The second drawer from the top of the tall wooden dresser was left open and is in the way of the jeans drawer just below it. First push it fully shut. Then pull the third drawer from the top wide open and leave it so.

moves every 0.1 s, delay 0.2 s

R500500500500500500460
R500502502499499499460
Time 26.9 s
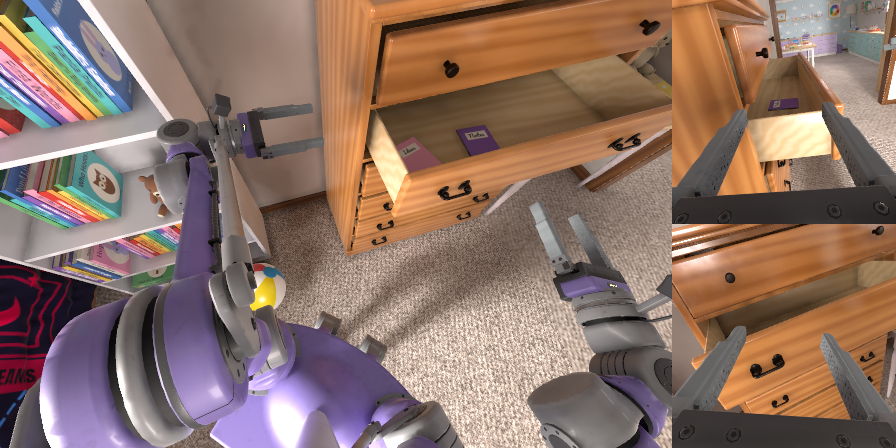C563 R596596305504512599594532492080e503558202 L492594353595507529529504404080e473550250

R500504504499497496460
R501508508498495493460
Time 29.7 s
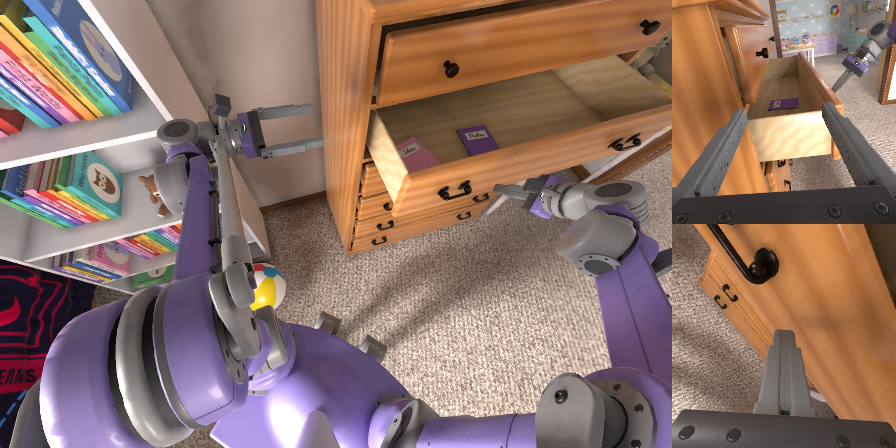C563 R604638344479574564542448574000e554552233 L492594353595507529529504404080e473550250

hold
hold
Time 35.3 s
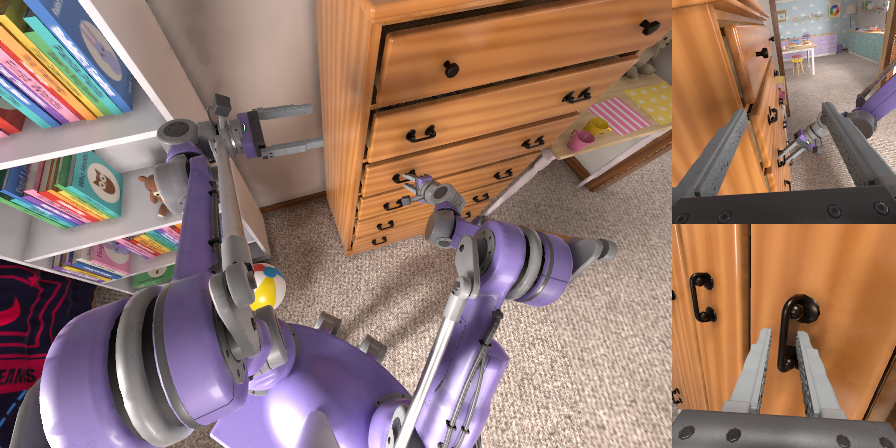C563 R563692389477564573480423561019e560582278 L492594353595507529529504404080e473550250

hold
hold
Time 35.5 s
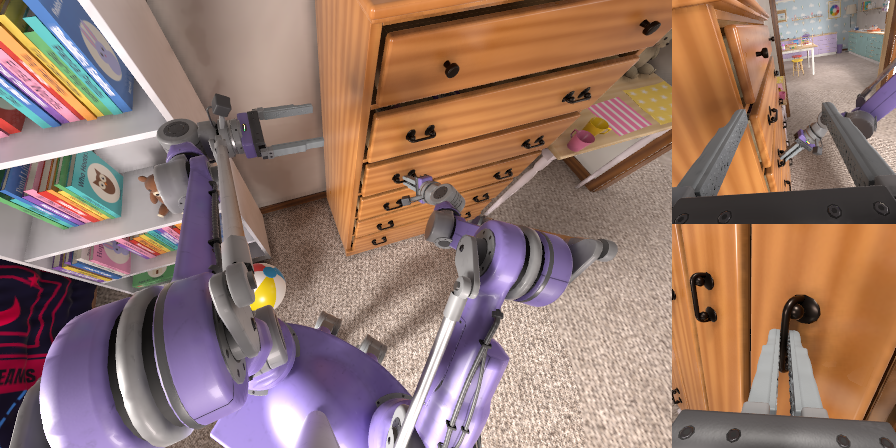C563 R563692389477564573480423561008e560582277 L492594353595507529529504404080e473550250

hold
hold
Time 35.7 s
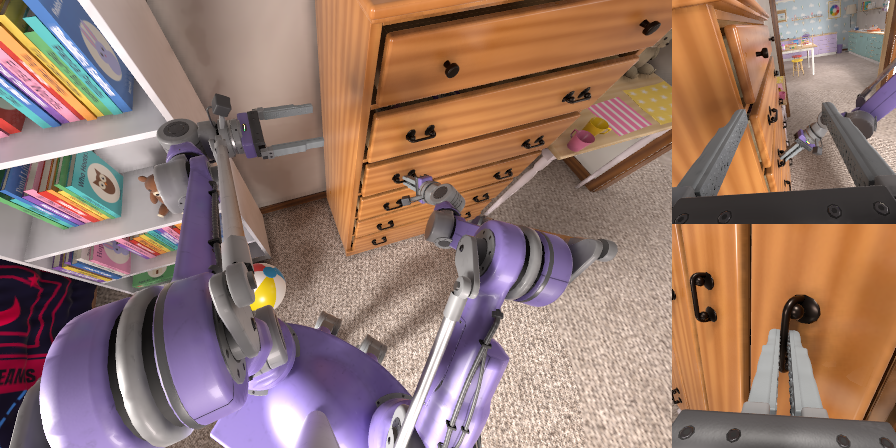C563 R563692389477564573480423561008e560582277 L492594353595507529529504404080e473550250

R502499493
R505499484499500500500
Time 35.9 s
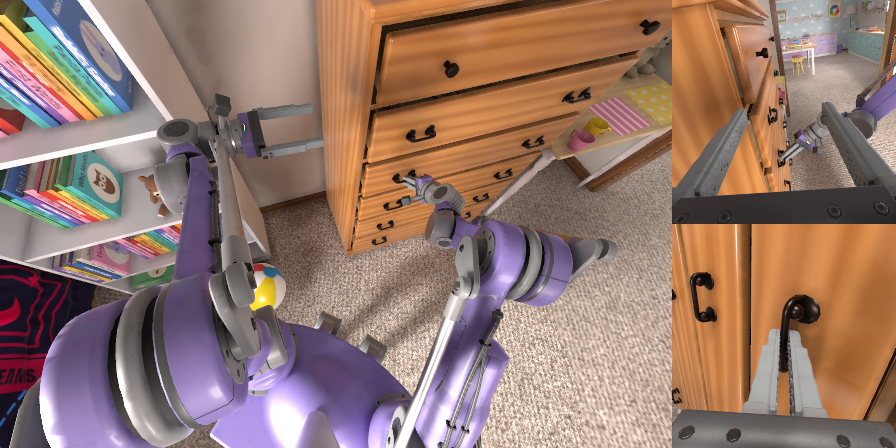C563 R563692389477564573480423561008e560582277 L492594353595507529529504404080e473550250

R509500471498501500500
R512500462497501500500
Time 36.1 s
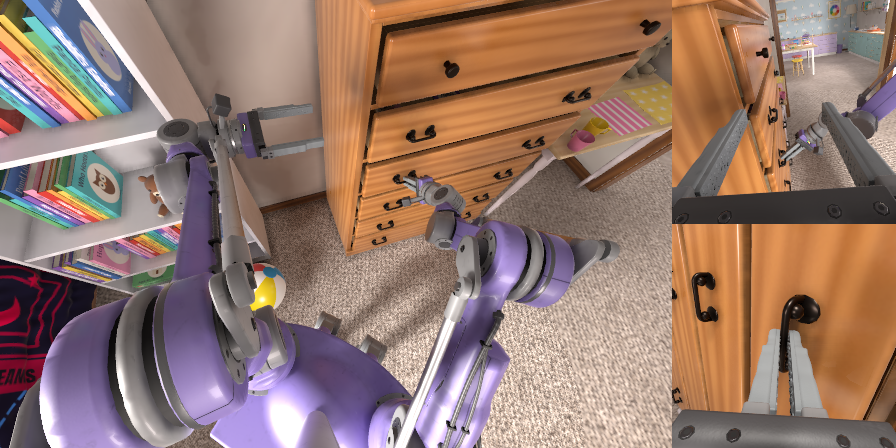C564 R564692387477564573480423561008e560582277 L492594353595507529529504404080e473550249

R514500457496500500500
R514500457496500499500
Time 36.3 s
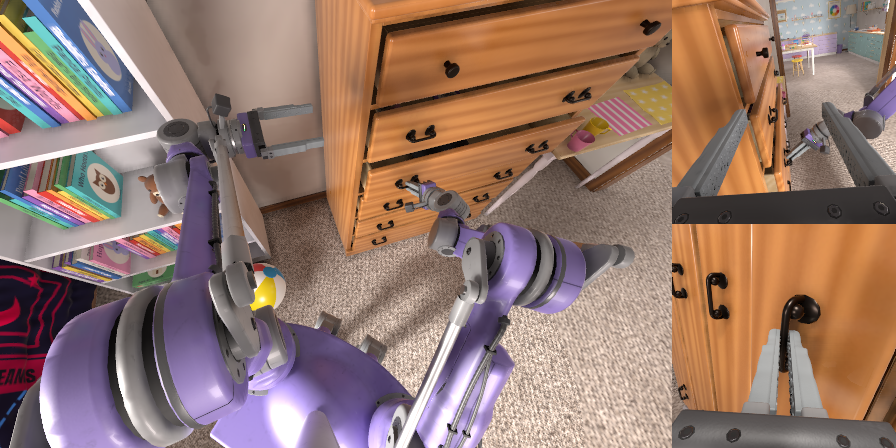C563 R566692381477565572480424562008e561580275 L492594353595507529529504404080e473550249

R514500457496501499500
R514500456496501500500
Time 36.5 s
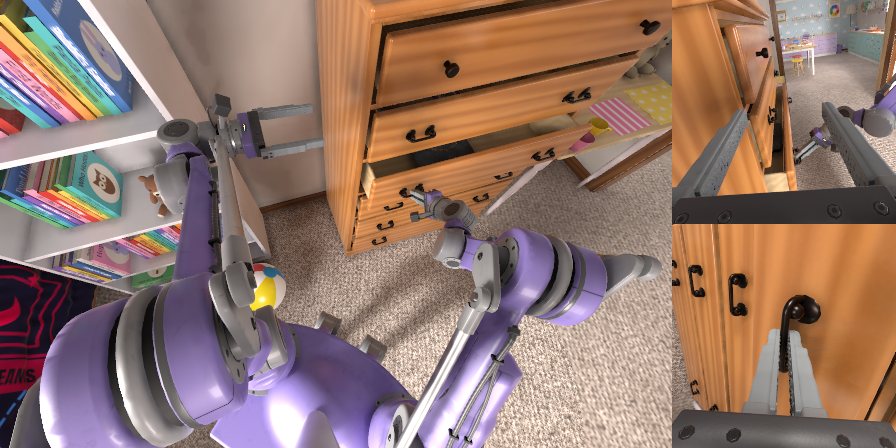C563 R569692372478567571479426564008e562577272 L492594353595507529529504404080e473550250

R514500456496500500500
R514500456496500500500
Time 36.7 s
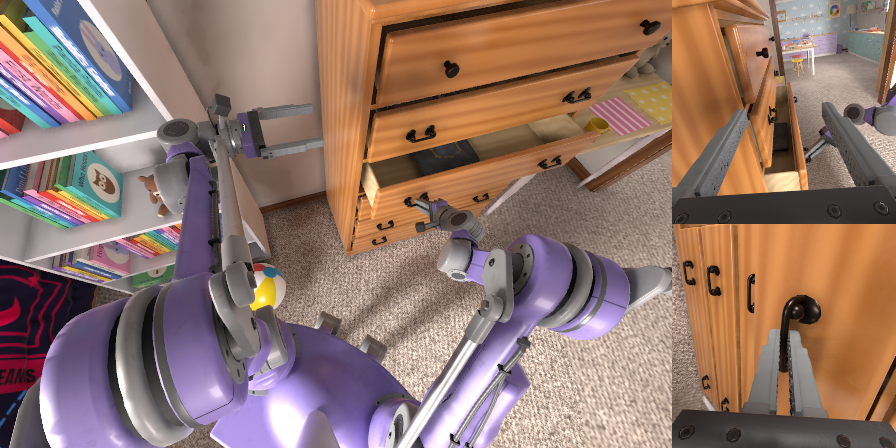C563 R572692363479569569479428566008e563574268 L492594353595507529529504404080e473550249

R514500457496501500500
R514500457496501499500
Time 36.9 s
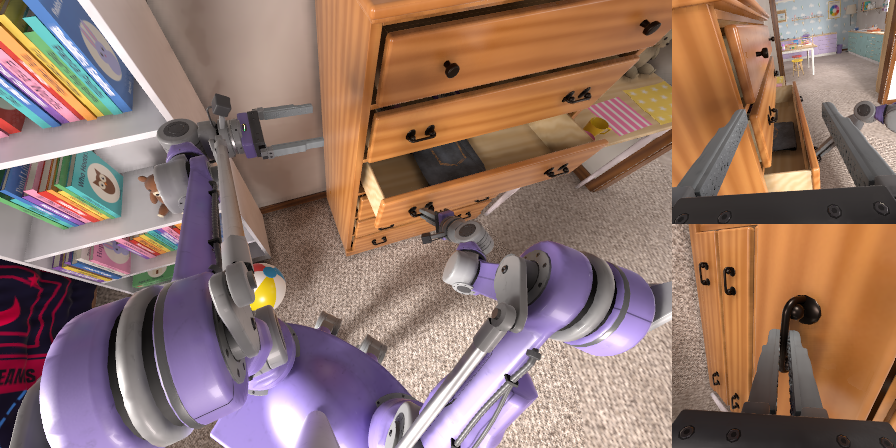C563 R574692354479571567478429567008e565571265 L492594353595507529529504404080e473550250

R514500457
R514500457497500500500
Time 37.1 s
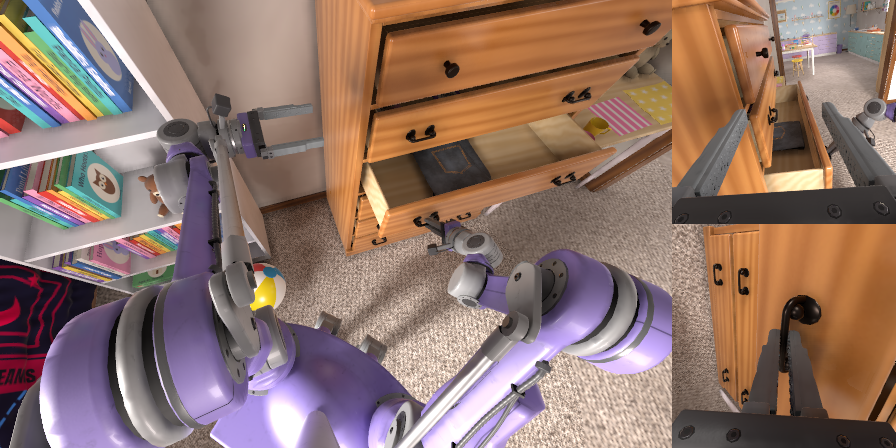C563 R577692344479572566478431569008e566569261 L492594353595507529529504404080e473550249

R513500459496500500500
R512500462496501499500
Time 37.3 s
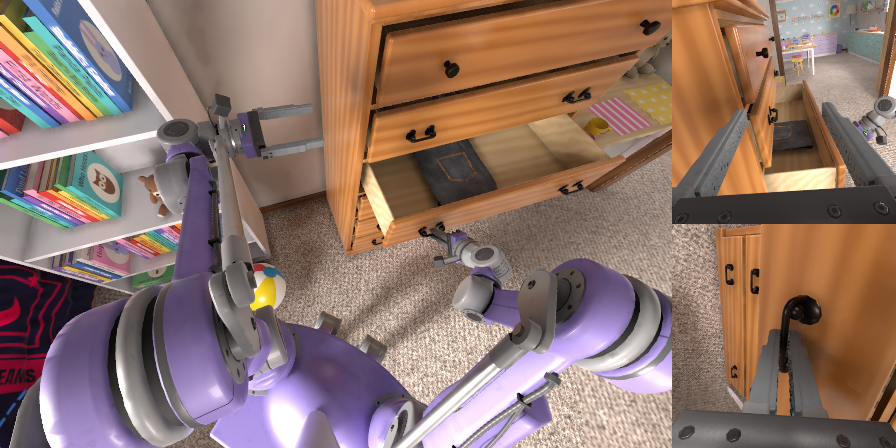C563 R580692335480573565477432570008e567567258 L492594353595507529529504404080e473550249

R510500470
R507499479498501500500
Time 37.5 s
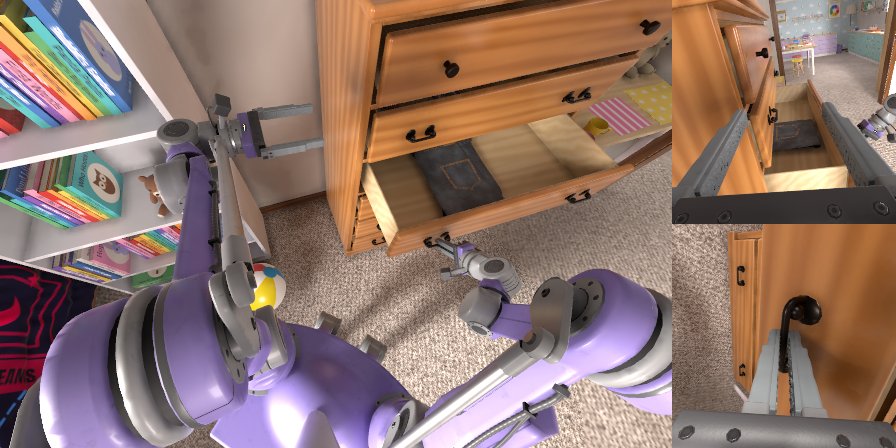C563 R583692327480575563476434571008e568565254 L492594353595507529529504404080e473550250

R504499490
hold
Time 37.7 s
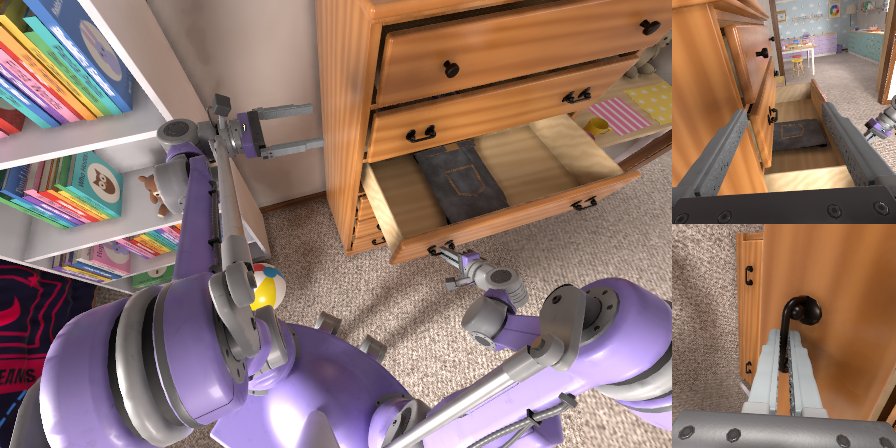C563 R585692321481576562476435572008e569564252 L492594353595507529529504404080e473550250

hold
R500499500499500501513
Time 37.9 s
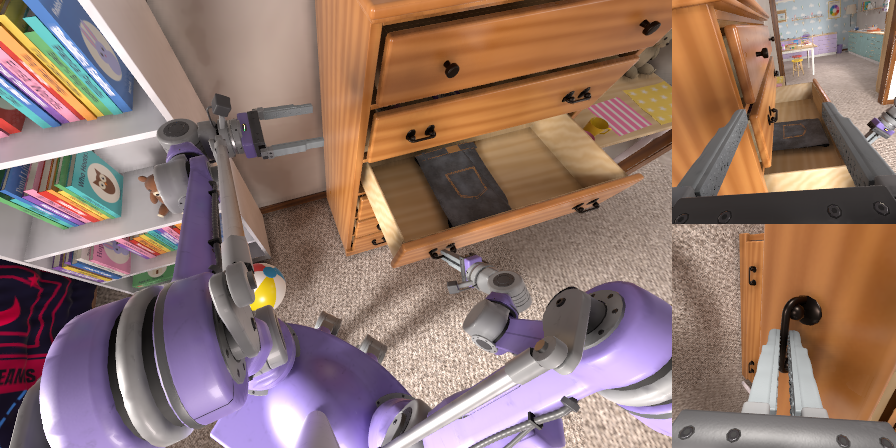C563 R585692319481576561476436573008e569564251 L492594353595507529529504404080e473550250

hold
hold
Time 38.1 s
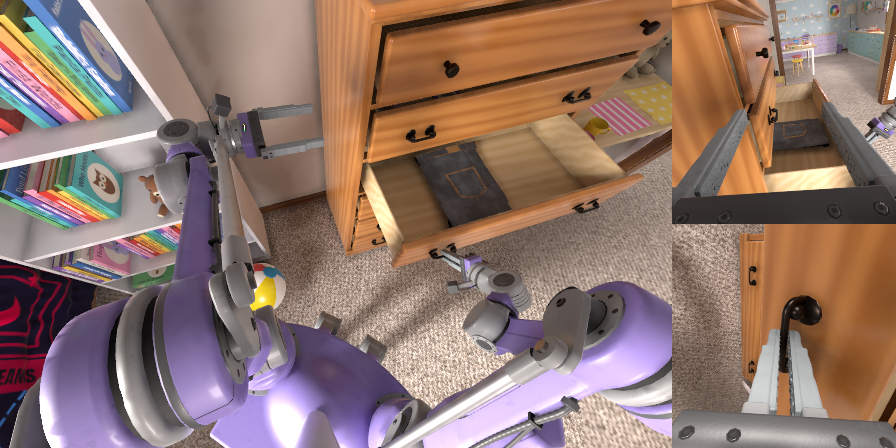C563 R585692319481577561476436573008e569564251 L492594353595507529529504404080e473550250

R500500500500501500500
R501500500
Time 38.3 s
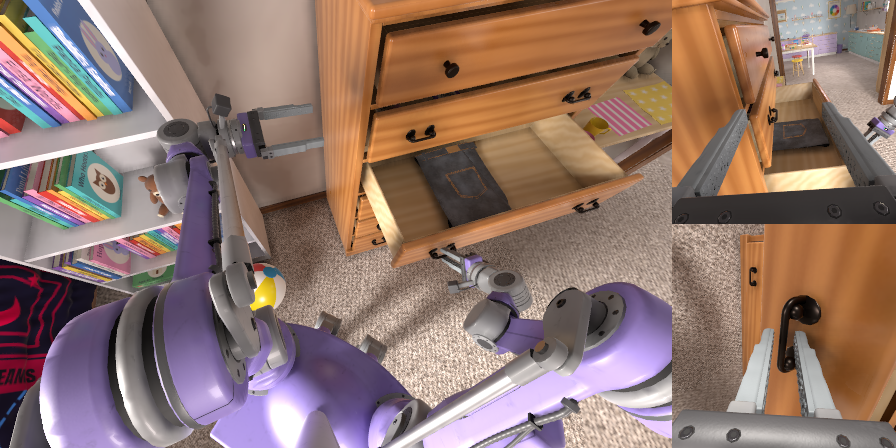C563 R585692319480577561476436573021e569563251 L492594353595507529529504404080e473550250

R502495496
R503489491
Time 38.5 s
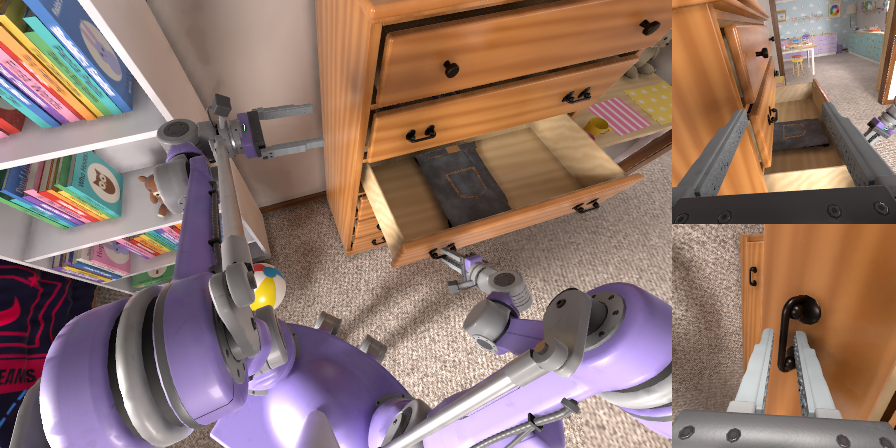C563 R585692319481577561477436573021e569563250 L492594353595507529529504404080e473550250

R504481484
R506474478500500500540
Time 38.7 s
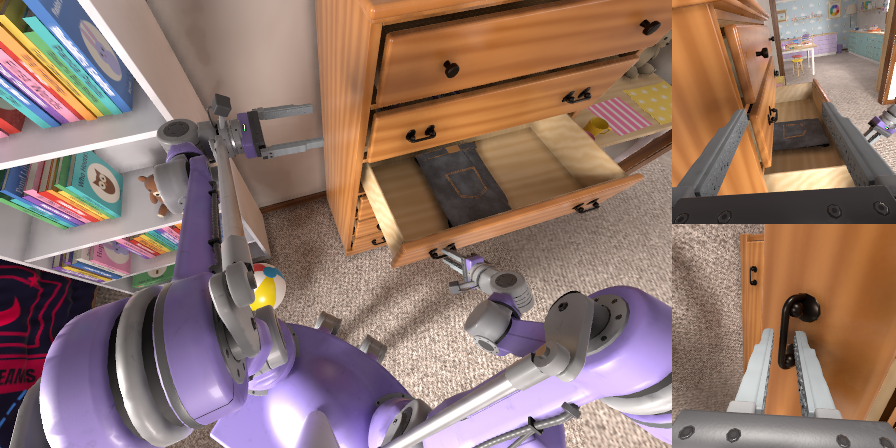C563 R586691318481577561477436573021e568563249 L492594353595507529529504404080e473550249

R508469473500500500540
R509468470500500500540
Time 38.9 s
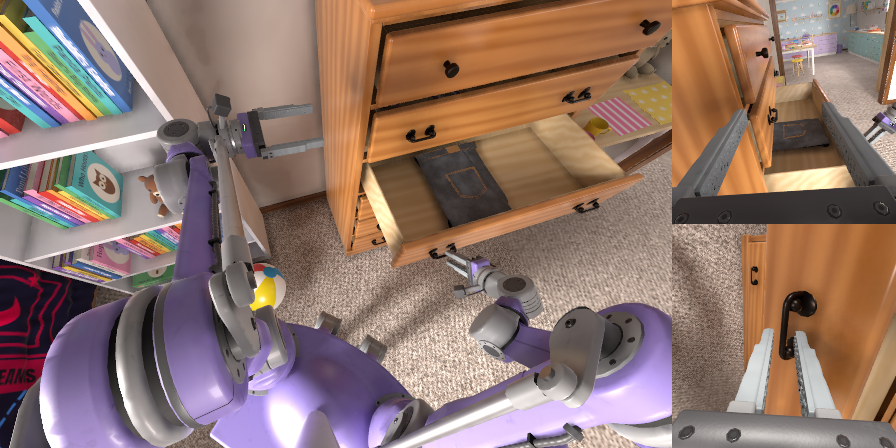C563 R587686314481577561477436573021e566560245 L492594353595507529529504404080e473550250

R509470472501500500540
R508473476501500500540
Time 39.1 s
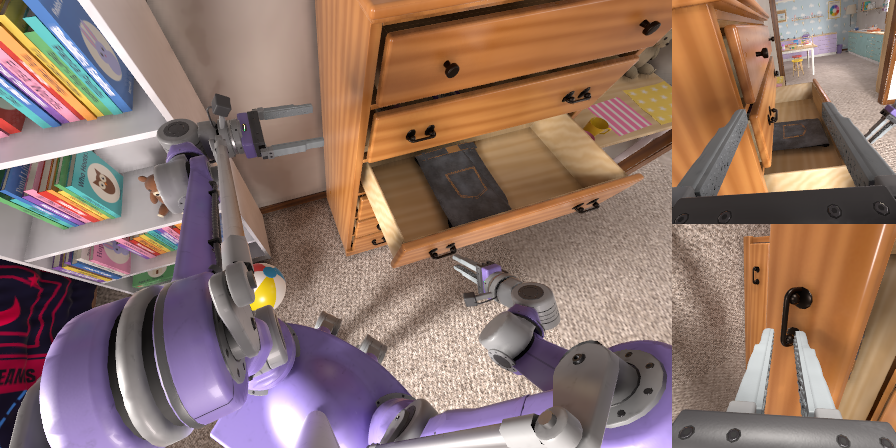C563 R589679308481577561477436573028e560555238 L492594353595507529529504404080e473550250

R506480482500500500530
R504487488
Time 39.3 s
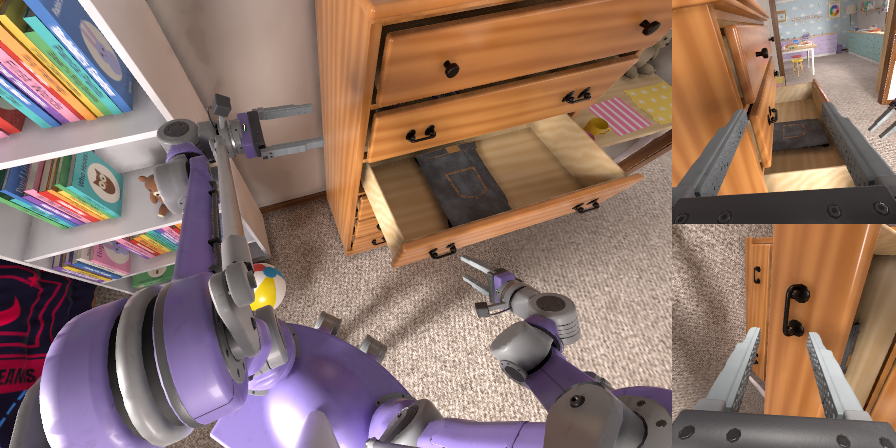C563 R591672302481577561477436573057e554552230 L492594353595507529529504404080e473550250

R502494494
R501498498
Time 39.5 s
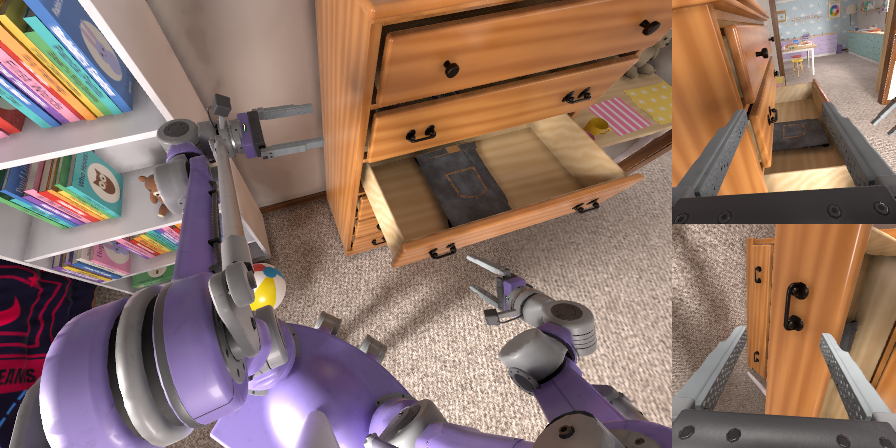C563 R592669298481577561477436573080e549550226 L492594353595507529529504404080e473550250

hold
hold
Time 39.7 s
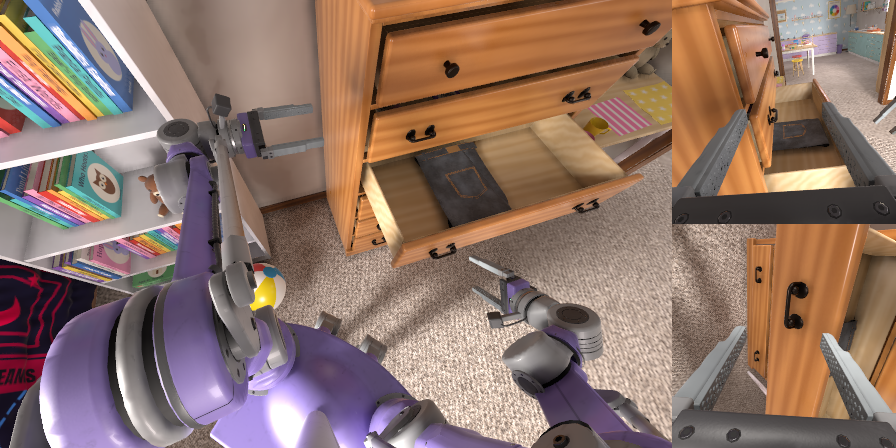C563 R592668297481577561477436573080e547550224 L492594353595507529529504404080e473550250

hold
hold
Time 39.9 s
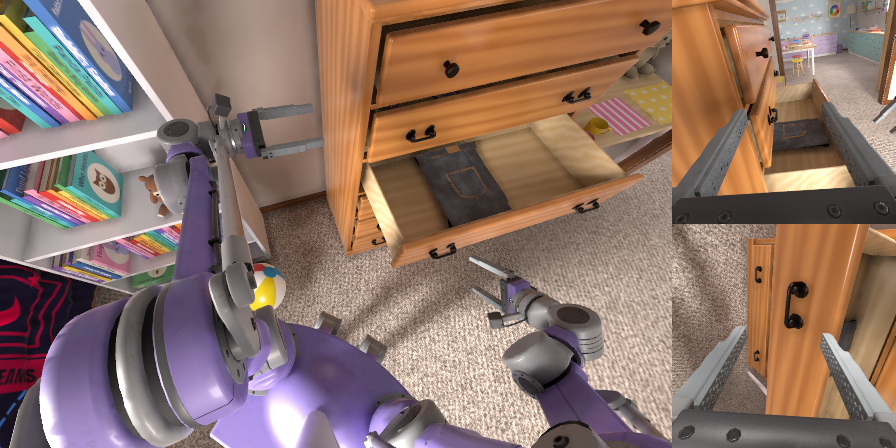C563 R593667297481577561477436573080e547550224 L492594353595507529529504404080e473550250

hold
hold
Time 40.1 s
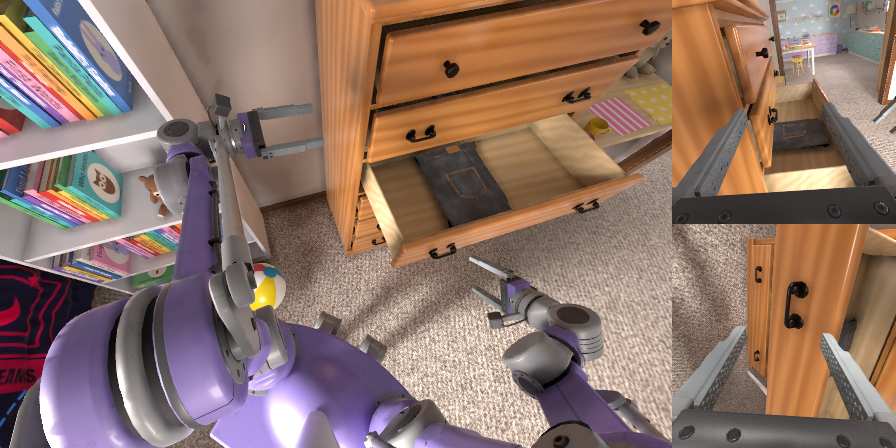C563 R593667297481577561477436573080e547550224 L492594353595507529529504404080e473550250

hold
hold
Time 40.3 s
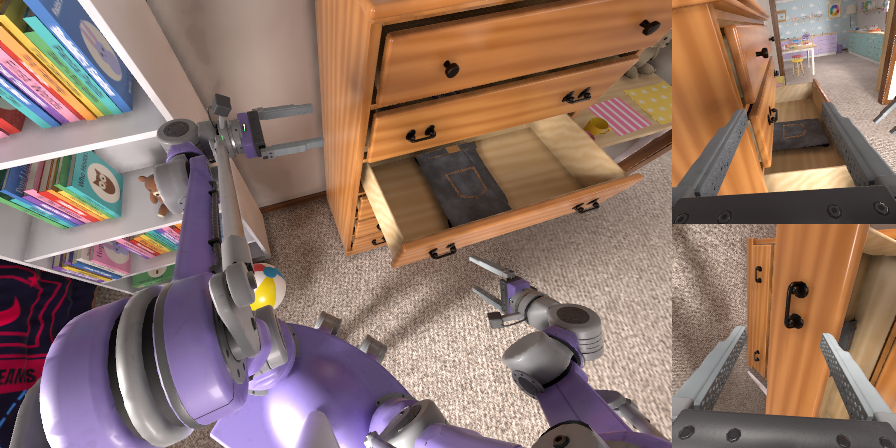C563 R593668297481577561477436573080e547550224 L492594353595507529529504404080e473550250

hold
hold
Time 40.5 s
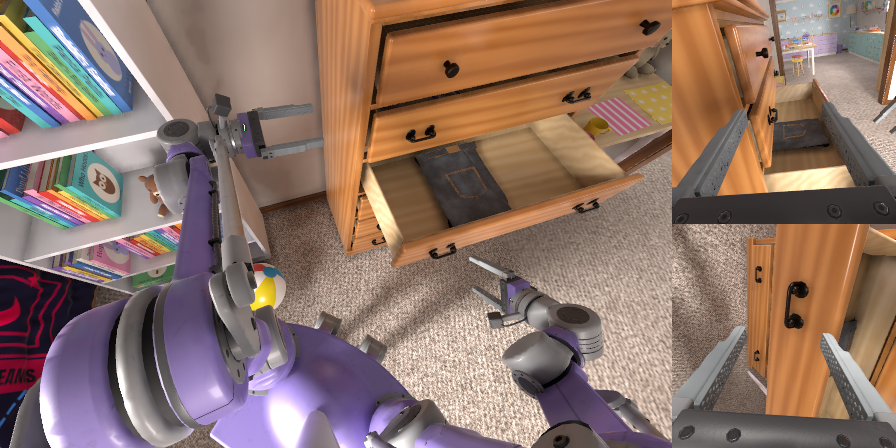C563 R593668297481577561477436573080e547550224 L492594353595507529529504404080e473550250

hold
hold
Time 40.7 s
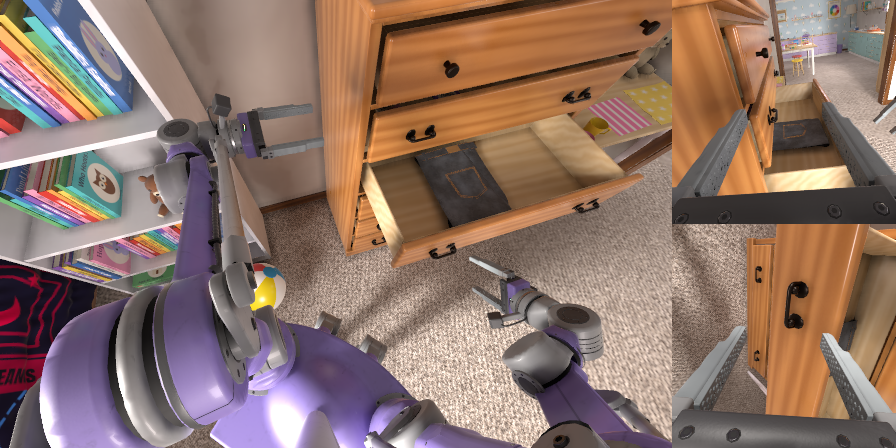C563 R593668297481577561477436573080e547550224 L492594353595507529529504404080e473550250

hold
hold
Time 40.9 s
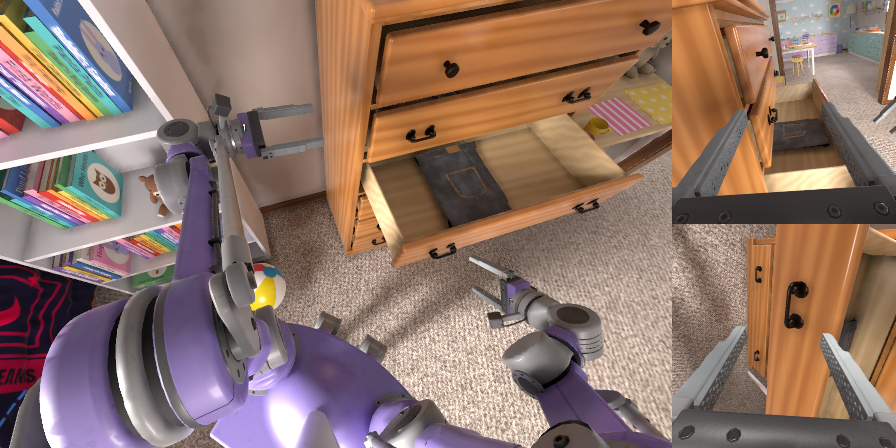C563 R593668297481577561477436573080e547550224 L492594353595507529529504404080e473550250

hold
hold
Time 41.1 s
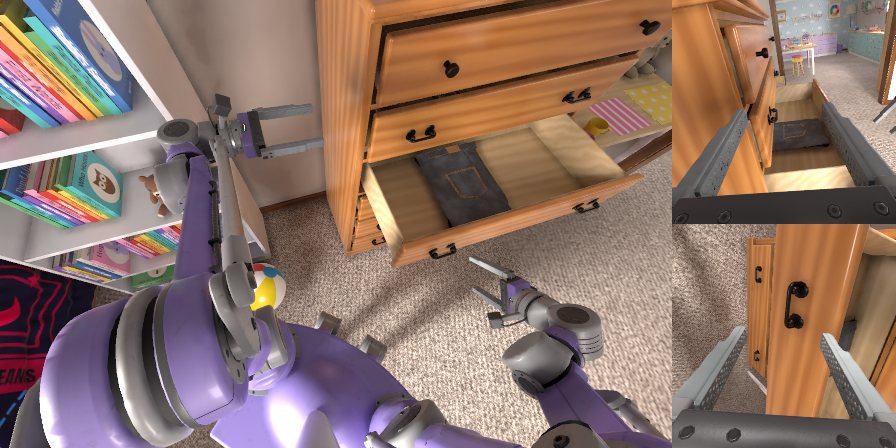C563 R593668297481577561477436573080e547550224 L492594353595507529529504404080e473550250

done
